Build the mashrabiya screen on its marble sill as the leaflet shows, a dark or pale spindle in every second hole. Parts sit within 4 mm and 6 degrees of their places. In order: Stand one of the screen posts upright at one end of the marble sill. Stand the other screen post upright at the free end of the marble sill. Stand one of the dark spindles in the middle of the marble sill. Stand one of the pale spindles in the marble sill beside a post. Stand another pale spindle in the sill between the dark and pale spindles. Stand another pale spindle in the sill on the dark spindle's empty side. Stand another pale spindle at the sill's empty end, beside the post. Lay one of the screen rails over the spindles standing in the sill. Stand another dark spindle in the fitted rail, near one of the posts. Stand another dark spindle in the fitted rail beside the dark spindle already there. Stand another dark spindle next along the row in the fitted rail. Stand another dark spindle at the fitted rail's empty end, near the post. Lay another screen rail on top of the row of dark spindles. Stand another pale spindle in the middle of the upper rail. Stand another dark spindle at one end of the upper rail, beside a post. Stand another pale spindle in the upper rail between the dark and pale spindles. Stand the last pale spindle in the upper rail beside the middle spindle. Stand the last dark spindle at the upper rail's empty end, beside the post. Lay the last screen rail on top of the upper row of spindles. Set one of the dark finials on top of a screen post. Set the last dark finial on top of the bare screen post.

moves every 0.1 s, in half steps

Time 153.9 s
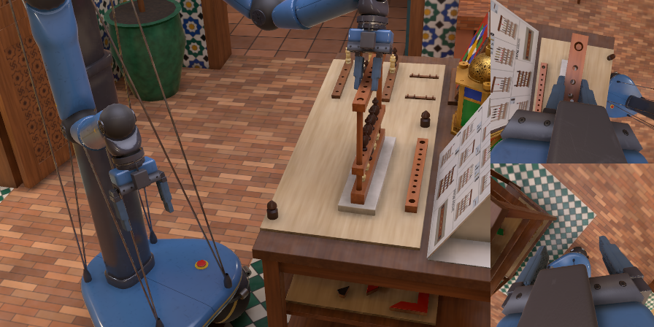C533 R424737551516596475416500446094e375716626 L550691598484586452405501532028e498668671

L500536500
L500560500
L500574500
L500572502
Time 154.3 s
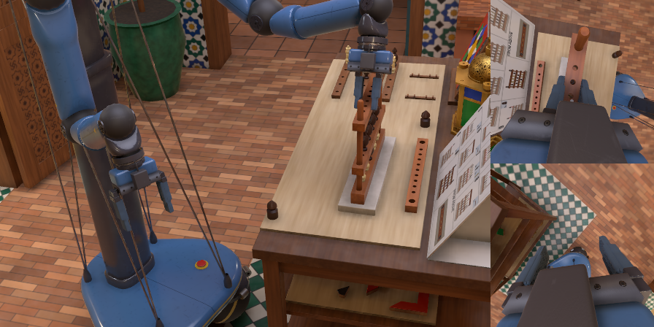C533 R424737551516596475416500446094e375716626 L550705598484587452405500532028e496672672

L500556502500500500500
L500538502
L500522500
L500514500
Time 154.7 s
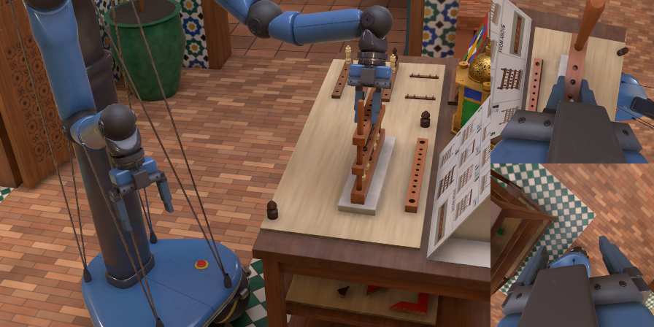C533 R424737551516596475416500446094e375716626 L550713598484586452405500532028e495674673

L498512500
L498508500
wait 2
L500500500500500500512
hold
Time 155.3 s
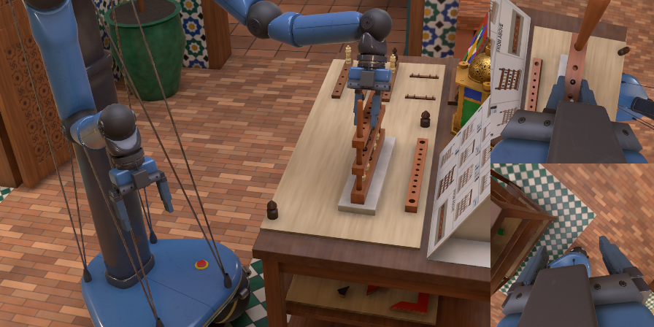C533 R424737551516596475416500446094e375716626 L549714598484586452405500532028e495674673

hold
hold
hold
hold
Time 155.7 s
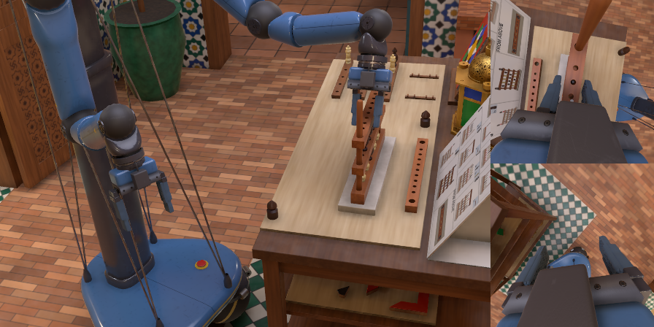C533 R424737551516596475416500446094e375716626 L550715598484586452405500532040e495674673

L500490502
L500476502
L499454504
L499430508500498500500
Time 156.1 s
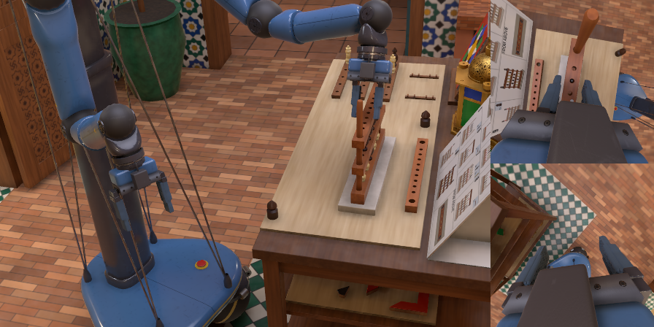C533 R424737551516596475416500446094e375716626 L550707599484586452405500532040e495674673

L496432528500492500500
L489460555500484500500
L487492581500478500500
L489512595500474502500
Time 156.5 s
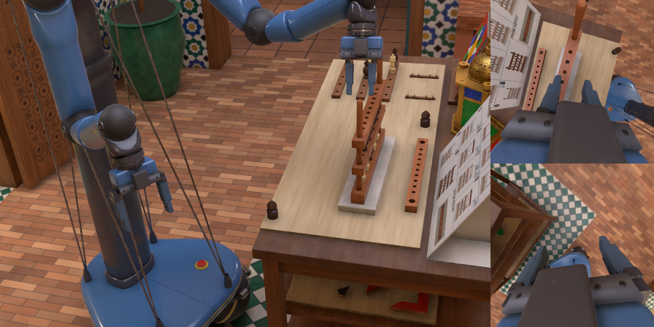C533 R424737551516596476416500446094e375716626 L548700612491586450402501519040e493681679

L496524603498472502500
L504528604498470500500
L514528603500470500500
L521526600500470502500
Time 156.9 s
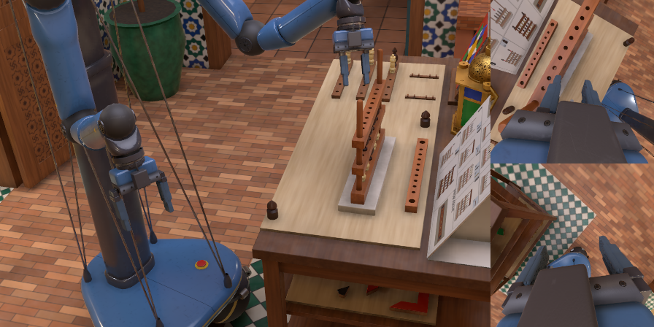C533 R424737551516596475416500446094e375716626 L549706635503586449400501496040e486695693

L526528601500470502500
L530528602500470500500
L533526600500470500500
L535526599502468500500
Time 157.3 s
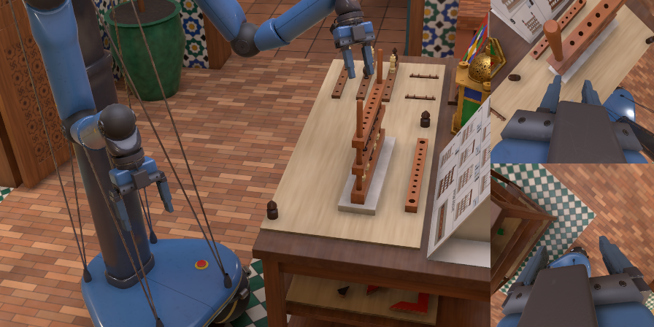C533 R424737551516596475416500446094e375716626 L556712657514585450404500473040e481701704

L535526599502468500500
L535524599500470498500
L535524601500470498500
L535526601500470500500
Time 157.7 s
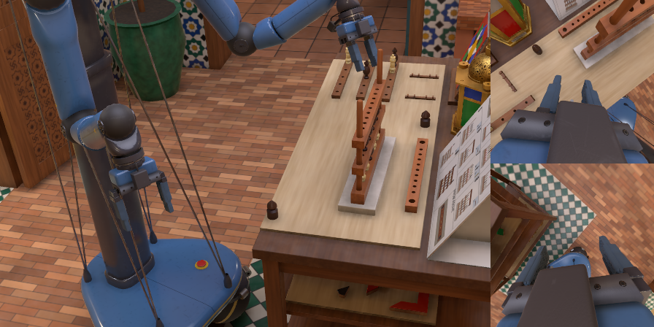C533 R424737551516596476416500446094e375716626 L564717679526585455413501451040e478704712

L535526599500470500500
L535526599500468500500
L535524599500468500500
L535524601500470500500
